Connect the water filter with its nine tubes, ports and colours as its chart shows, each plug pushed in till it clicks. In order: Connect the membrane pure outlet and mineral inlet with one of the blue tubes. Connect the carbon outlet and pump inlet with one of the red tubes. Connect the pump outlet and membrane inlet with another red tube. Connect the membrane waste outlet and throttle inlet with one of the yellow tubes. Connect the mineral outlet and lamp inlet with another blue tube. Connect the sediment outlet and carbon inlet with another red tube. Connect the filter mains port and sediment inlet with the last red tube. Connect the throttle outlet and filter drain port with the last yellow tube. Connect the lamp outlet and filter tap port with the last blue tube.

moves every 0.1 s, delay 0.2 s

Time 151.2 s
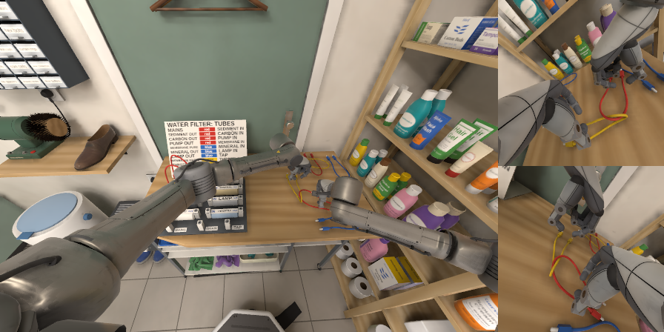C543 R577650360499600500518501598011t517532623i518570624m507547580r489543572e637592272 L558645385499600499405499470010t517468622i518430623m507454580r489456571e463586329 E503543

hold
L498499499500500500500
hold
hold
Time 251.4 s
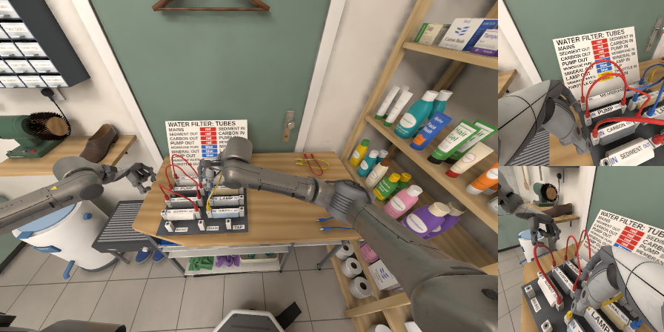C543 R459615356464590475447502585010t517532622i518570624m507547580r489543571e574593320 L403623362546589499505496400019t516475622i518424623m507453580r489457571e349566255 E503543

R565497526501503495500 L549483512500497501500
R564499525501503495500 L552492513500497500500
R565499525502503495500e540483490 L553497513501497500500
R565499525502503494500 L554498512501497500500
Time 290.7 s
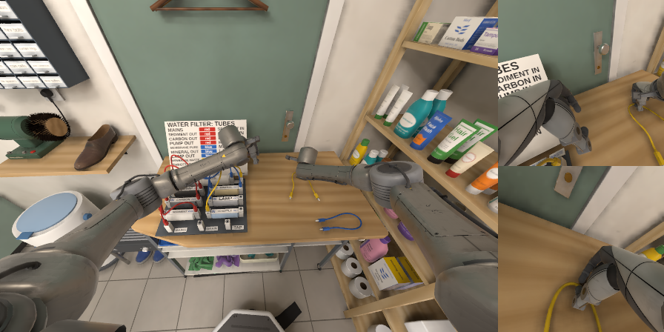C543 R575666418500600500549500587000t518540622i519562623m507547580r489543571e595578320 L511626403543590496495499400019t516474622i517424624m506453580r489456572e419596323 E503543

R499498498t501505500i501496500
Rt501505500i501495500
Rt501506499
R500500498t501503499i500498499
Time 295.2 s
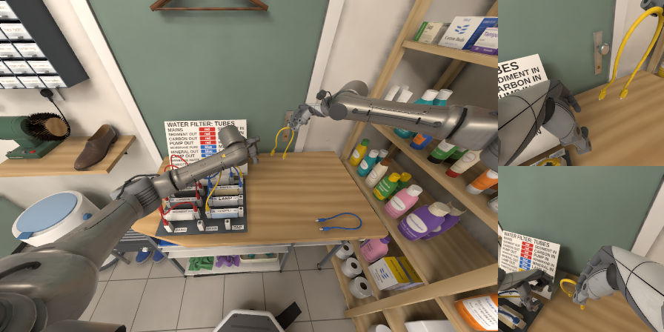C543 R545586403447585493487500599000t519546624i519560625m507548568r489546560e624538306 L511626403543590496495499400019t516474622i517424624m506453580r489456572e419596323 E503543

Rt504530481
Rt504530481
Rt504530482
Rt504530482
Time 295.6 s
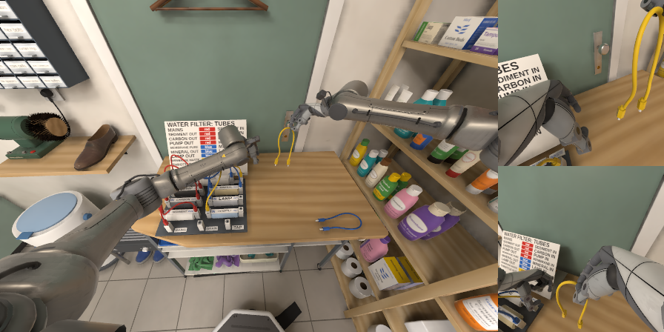C543 R545586403447585493487500599000t519546624i519560625m507548568r489546560e624538306 L511626403543590496495499400019t516474622i517424624m506453580r489456572e419596323 E503543

Rt504530482
Rt504530481
Rt504530481
Rt504530482
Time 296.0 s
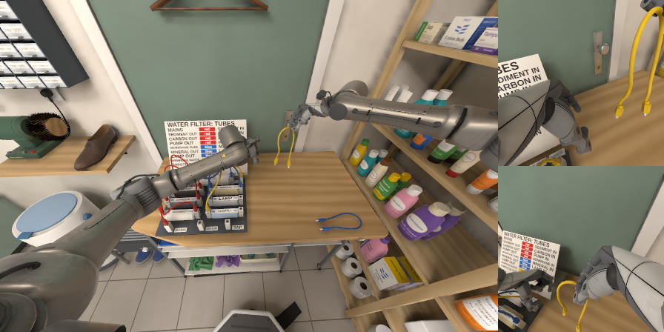C543 R545586403447585493487500599000t519546624i519560625m507548568r489546560e624538306 L511626403543590496495499400019t516474622i517424624m506453580r489456572e419596323 E503543

Rt504530482 B498500500
Rt504530482 B489499500
Rt504530481 B474498500
Rt504530481 B460496501
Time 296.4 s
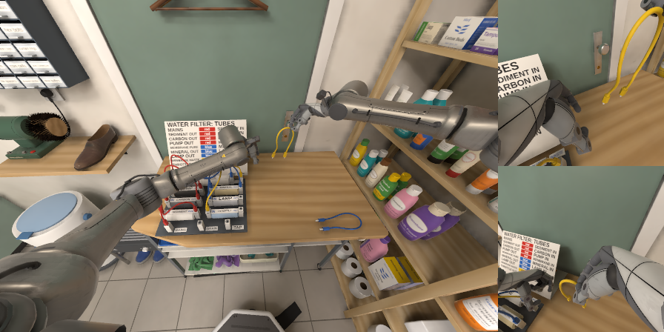C543 R545586403447585493487500599000t519546624i519560625m507548568r489546560e624538306 L511626402543590496495498400019t516474622i517424624m506453580r489456572e419596322 E503543

Rt504530482 B453495501
Rt504530482 B454496500
Rt504530482 B464497500
Rt504530481 B479498500
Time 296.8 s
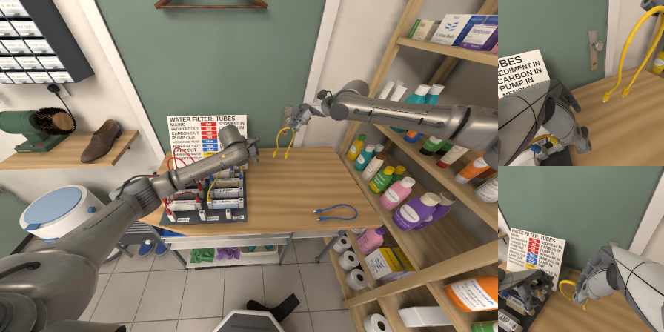C543 R545586402447585493487500599000t519546624i519560625m507548568r489546560e625537305 L511625401543590496495499400019t516474622i517424624m506453580r489456572e419596322 E503543

Rt504530481
Rt504530482
Rt504530482
Rt504530482
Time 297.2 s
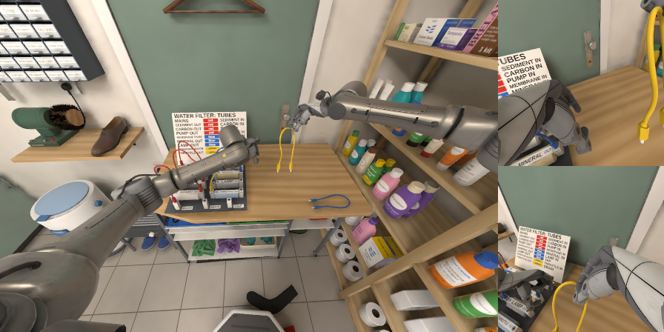C542 R545586405447585493487500599000t519546624i519560625m507548568r489546560e623539309 L511626404543590497495499400019t516474622i517424624m506453580r489456572e420596325 E503543

Rt504530481
Rt504530481
Rt504530482
Rt504530482
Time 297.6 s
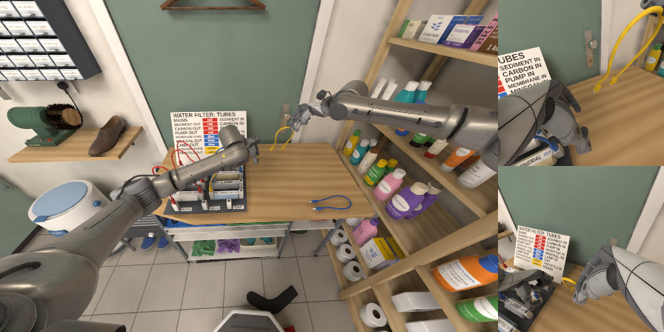C543 R545586403447585493487500599000t519546624i519560625m507548568r489546560e624538306 L511625402543590497495499400019t516474622i517424624m506453580r489456572e419596323 E503543

Rt504530482
Rt504530481
Rt504530481
Rt504530482
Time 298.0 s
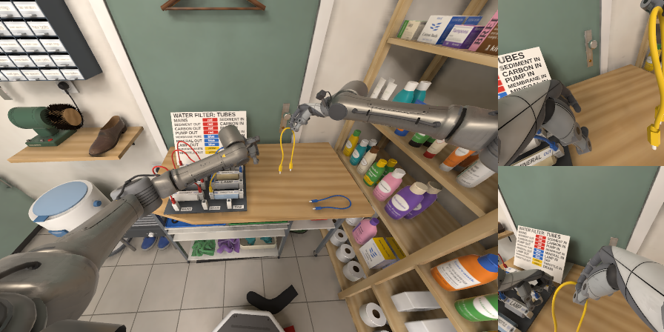C543 R545587403447585493487500599000t519546624i519560625m507548568r489546560e624538306 L511626403543590496495498400019t516474622i517424624m506453580r489456572e419596322 E503543

Rt504530482
Rt504530482
Rt504530481
Rt504530481
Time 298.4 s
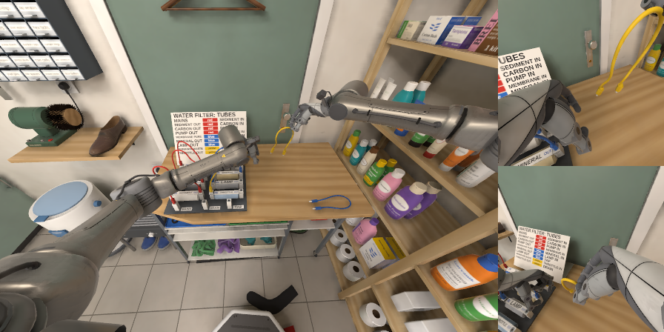C543 R545586403447585493487500599000t519546624i519560625m507548568r489546560e624538307 L511626403543590496495499400019t516474622i517424624m506453580r489456572e419596323 E503543

Rt504530482
Rt504530482
Rt504530482
Rt504530481
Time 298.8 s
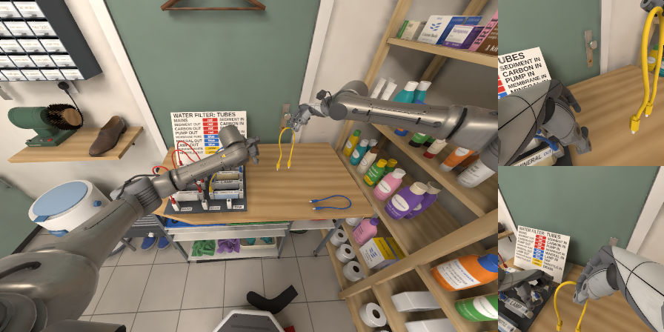C543 R545586403447585493487500599000t519546624i519560625m507548568r489546560e624538306 L511626403543590496495499400019t516474622i517424624m506453580r489456572e419596323 E503543

Rt504530481
Rt504530482
Rt504530482
Rt504530482
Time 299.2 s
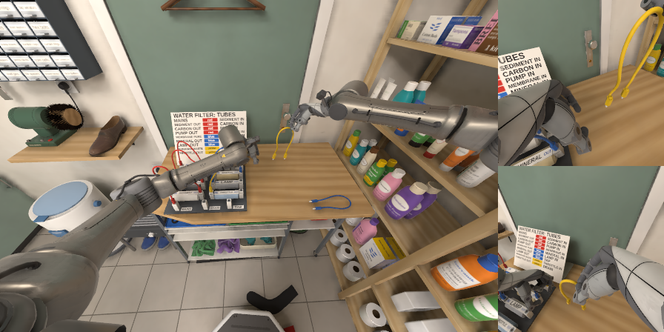C543 R545586403447585493487500599000t519546624i519560625m507548568r489546560e624538306 L511626403543590496495499400019t516474622i517424624m506453580r489456572e419596323 E503543

Rt504530481
Rt504530481
Rt504530482
Rt504530482
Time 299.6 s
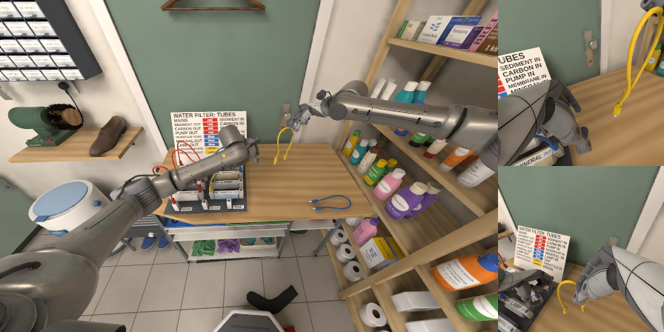C543 R545586403447585493487500599000t519546624i519560625m507548568r489546560e624538306 L511626403543590496495499400019t516474622i517424624m506453580r489456572e419596323 E503543

Rt504530482
Rt504530481
Rt504530481
Rt504530482
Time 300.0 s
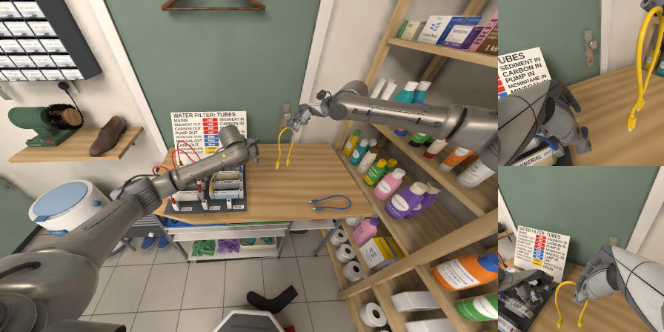C543 R545586403447585493487500599000t519546624i519560625m507548568r489546560e624538306 L511626403543590496495499400019t516474622i517424624m506453580r489456572e419596323 E503543

Rt504530482
Rt504530482
Rt504530481
Rt504530481
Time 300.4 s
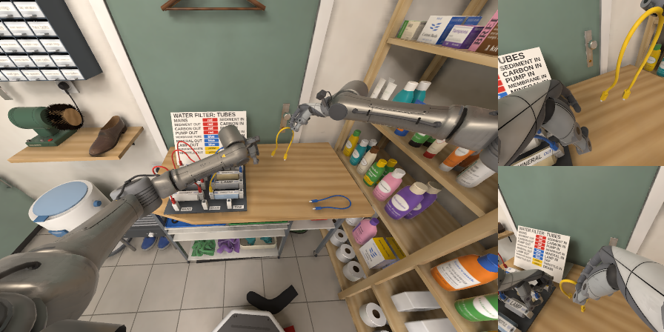C543 R545586403447585493487500599000t519546624i519560625m507548568r489546560e624538306 L511626403543590496495499400019t516474622i517424624m506453580r489456572e419596323 E503543

Rt504530482
Rt504530482
Rt504530482
Rt504530481
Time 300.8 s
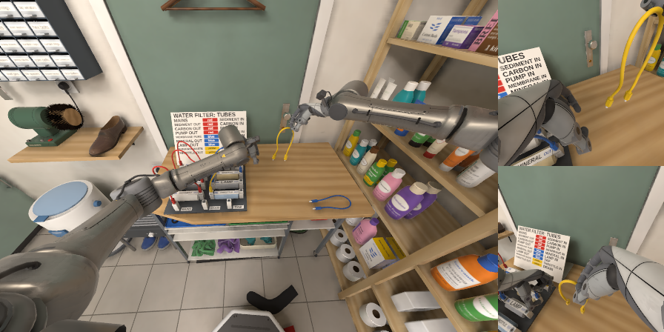C543 R545586403447585493487500599000t519546624i519560625m507548568r489546560e624538306 L511626403543590496495499400019t516474622i517424624m506453580r489456572e419596323 E503543

Rt504530481
Rt504530482
Rt504530482
Rt504530482
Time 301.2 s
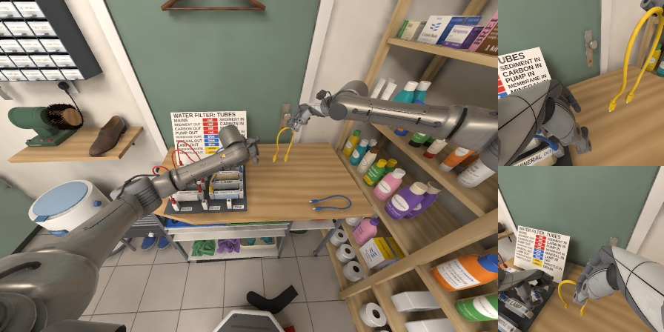C543 R545586403447585493487500599000t519546624i519560625m507548568r489546560e624538306 L511626403543590496495499400019t516474622i517424624m506453580r489456572e419596323 E503543

Rt504530481
Rt504530481
Rt504530482
Rt504530482
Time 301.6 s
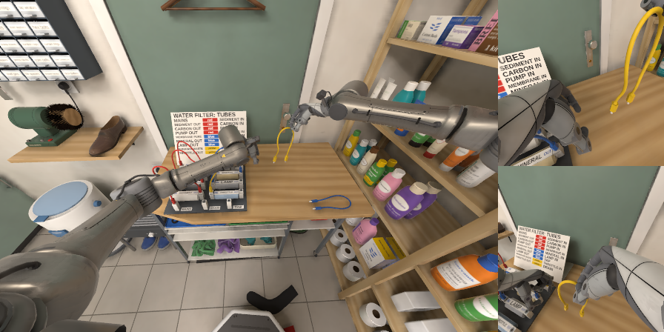C543 R545586403447585493487500599000t519546624i519560625m507548568r489546560e624538306 L511626403543590496495499400019t516474622i517424624m506453580r489456572e419596323 E503543

Rt504530482
Rt504530481
Rt504530481
Rt504530482
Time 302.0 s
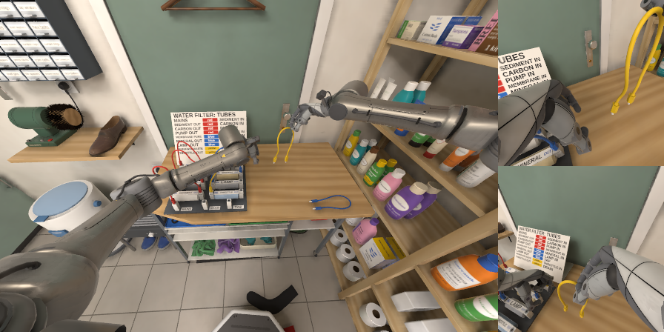C543 R545586403447585493487500599000t519546624i519560625m507548568r489546560e624538306 L511626403543590496495499400019t516474622i517424624m506453580r489456572e419596323 E503543

Rt504530482 L501499499500500501500
Rt504530482 L511499500500500504500
Rt504530481 L522499501499499508500
Rt504530481 L533500501499499509500
